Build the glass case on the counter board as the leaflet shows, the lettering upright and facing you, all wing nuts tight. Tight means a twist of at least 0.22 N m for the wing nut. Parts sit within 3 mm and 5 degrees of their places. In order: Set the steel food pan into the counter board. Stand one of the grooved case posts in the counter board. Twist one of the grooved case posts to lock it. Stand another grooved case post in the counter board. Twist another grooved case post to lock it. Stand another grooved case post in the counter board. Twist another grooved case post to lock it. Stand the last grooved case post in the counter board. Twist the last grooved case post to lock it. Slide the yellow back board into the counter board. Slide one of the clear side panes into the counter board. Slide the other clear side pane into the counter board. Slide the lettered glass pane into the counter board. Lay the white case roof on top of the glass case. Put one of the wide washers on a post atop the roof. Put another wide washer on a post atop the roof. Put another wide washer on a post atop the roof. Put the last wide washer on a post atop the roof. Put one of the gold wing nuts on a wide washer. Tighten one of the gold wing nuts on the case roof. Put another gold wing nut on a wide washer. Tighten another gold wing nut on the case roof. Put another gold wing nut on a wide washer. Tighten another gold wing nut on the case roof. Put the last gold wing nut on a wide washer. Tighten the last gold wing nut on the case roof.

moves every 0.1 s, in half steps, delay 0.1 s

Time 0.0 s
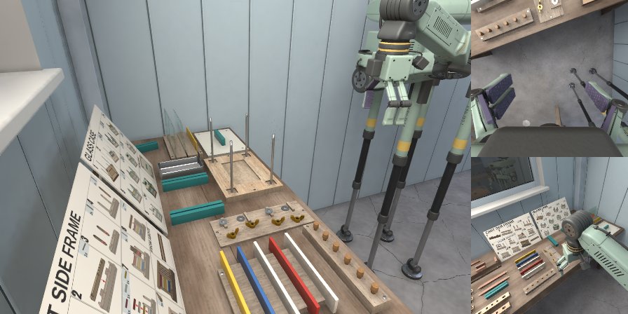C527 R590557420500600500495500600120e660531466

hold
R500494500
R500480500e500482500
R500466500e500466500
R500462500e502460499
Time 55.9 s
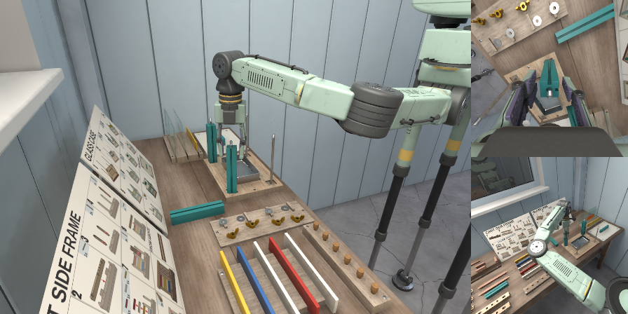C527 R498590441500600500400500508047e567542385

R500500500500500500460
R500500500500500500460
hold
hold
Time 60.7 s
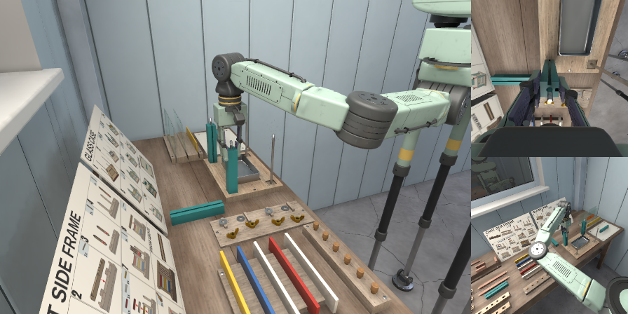C527 R497592442500600500594500535029e566547385

hold
hold
hold
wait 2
R500480500
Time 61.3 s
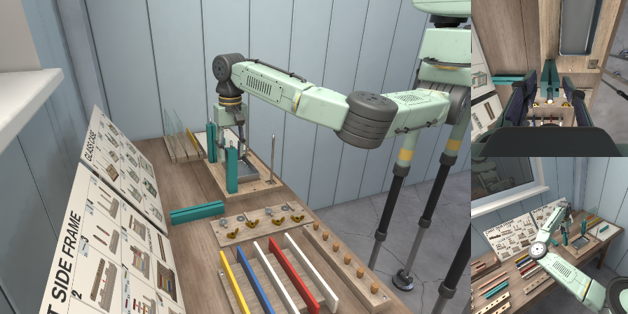C527 R497592442500600500594501535047e566547385

R500456500
R498426497500494500500e504442507
R492414486500482500500e508422509
R473436462500450500500e508444507
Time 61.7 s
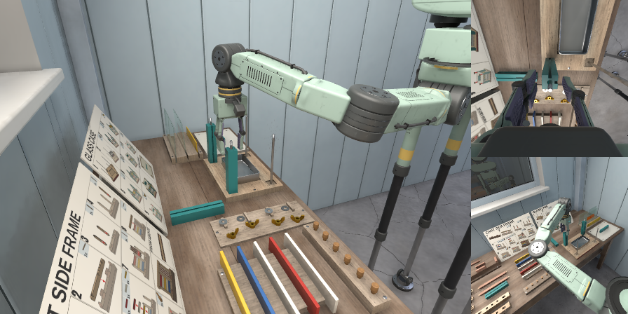C527 R497583442500600500593501536047e566541386

R456472440502418499500e503476505
R446506427502402499500e497492506
R451524431500402500500
R464544449498410501500
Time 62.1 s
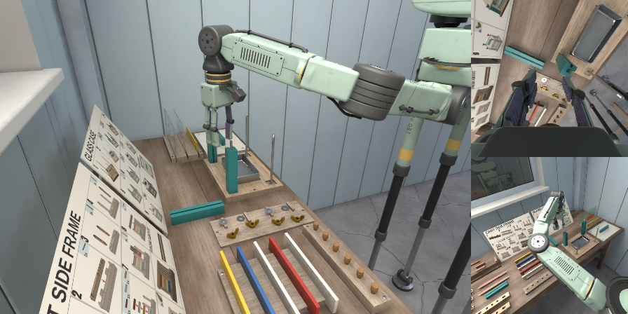C527 R489575431500600500564500577047e567533388

R474566464498420501500
R485586479500428500500e500536488
R489600485500428500500e500542488
R492602491499432503500e498544489
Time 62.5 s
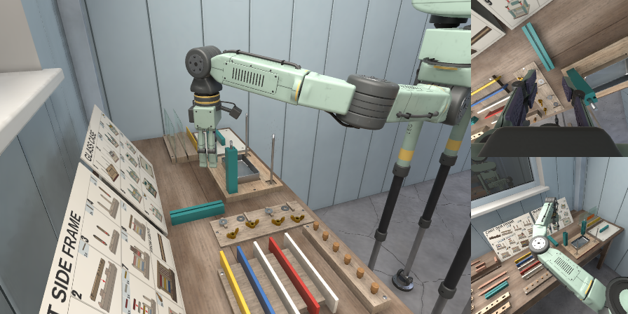C527 R484588422501600500509500600047e566539387

R495604491499438503500
R497584495501460502500
R499560498500482500500
R500530500
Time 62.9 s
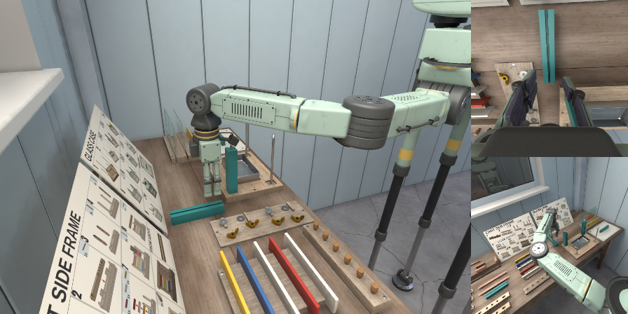C527 R483607421500600500469500595047e566549385

R500510500
hold
hold
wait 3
R500512500
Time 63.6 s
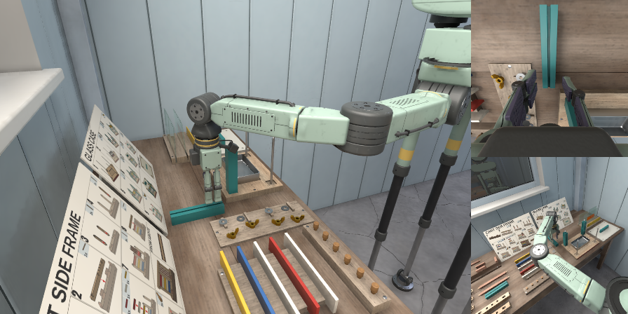C527 R482613421500600500466500594047e566551385

R502526499
R502544499
R502550499
R502546499
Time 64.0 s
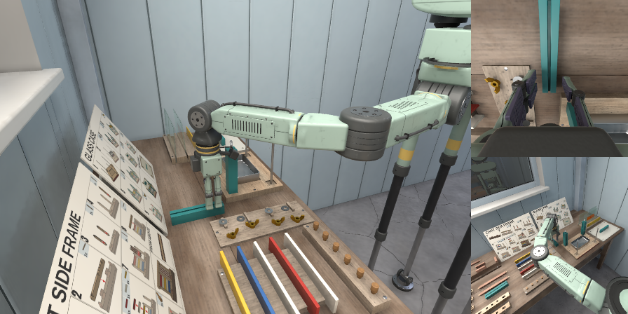C527 R483619420500600500466500594047e566554385

R500534500
R500524500
R500514500
R500508500
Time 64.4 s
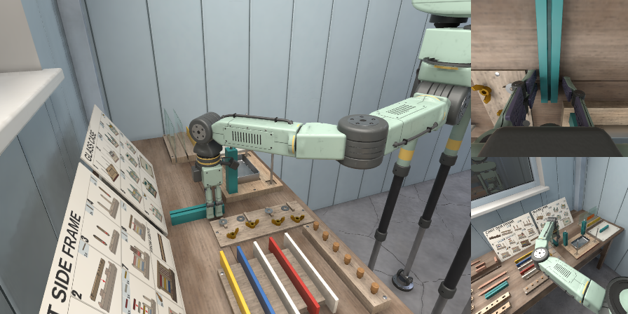C527 R483626420500600500466500594047e566559385

hold
R500500500
R500500500500498500460
R500500500500498500460
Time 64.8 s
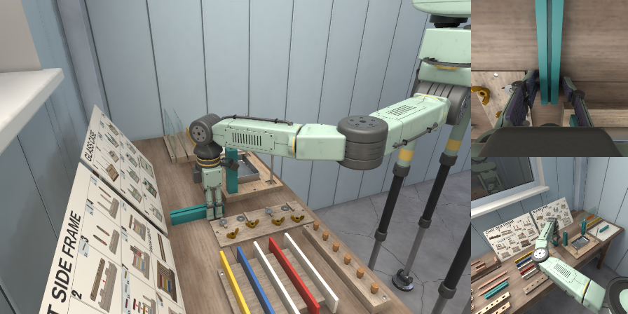C527 R483626420500600500466500594047e566559385

R500500500500500500460
R500500500500500500460
hold
hold
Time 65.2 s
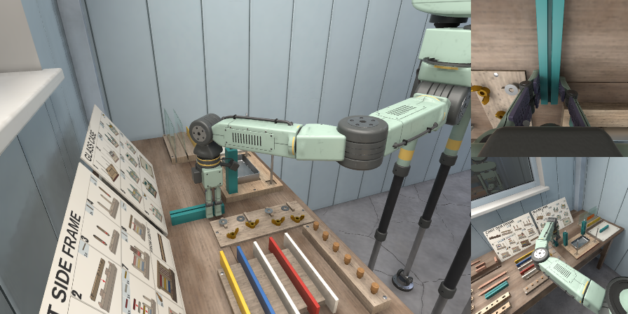C527 R483626420500600500465500594030e566559385

hold
hold
hold
hold
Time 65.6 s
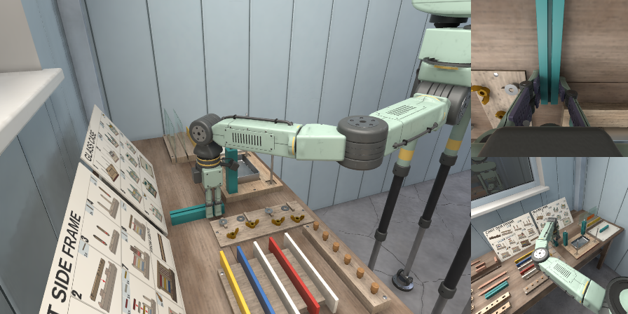C527 R483626420500600500465500594029e566559385

R500478500
R500452500
R500420500
R500400500e500448500
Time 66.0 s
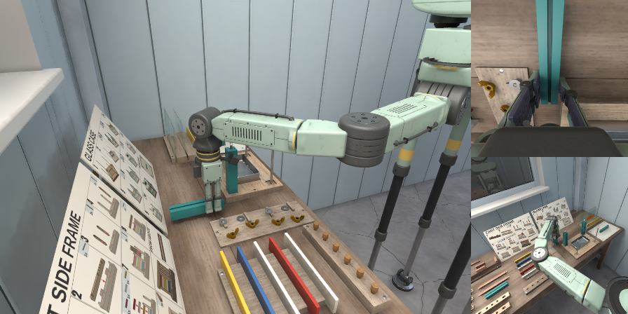C527 R483620420500600500465500594029e566557385

R503390501502500499500e501440502
R506392503504496495500e496444509
R518396511510488485500e493456516
R530410520516482477500e490468519
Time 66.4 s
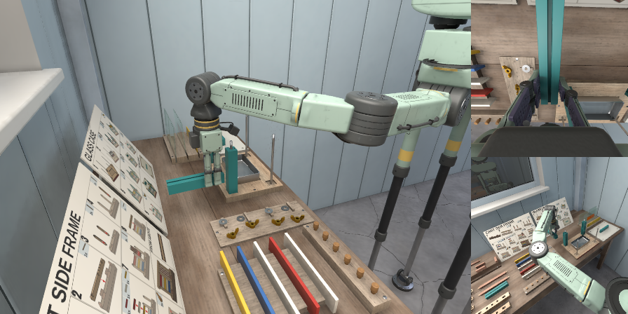C527 R483600421501600501464499593029e566546385

R541424527521476469500e490478519
R550432531527470463500e492482514
R556440537532464456500e501472509
R564440542537460453500e508480493
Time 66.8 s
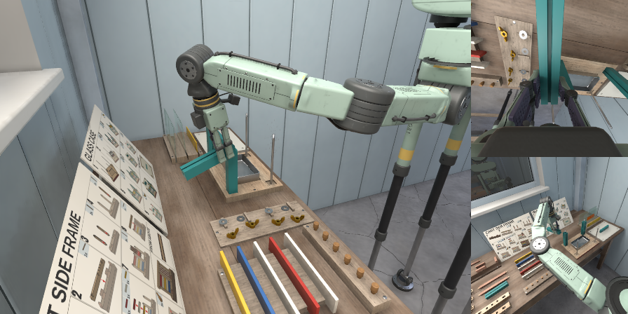C527 R491583426519597518448495585029e564541388

R568442546542458453500e518506471
R567442544546458455500e531530450
R564446542548462458500e541548439
R560446539548464463500e551566433
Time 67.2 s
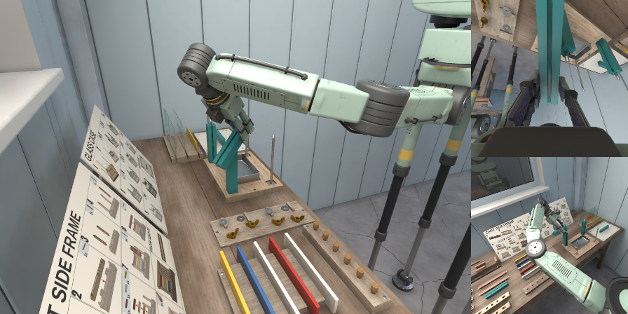C527 R507569436538574556422494562029e568540383

R557448538549464469500
R556450537549464474500
R556448537553464476500e574628445
R553448536552464479500e571662470
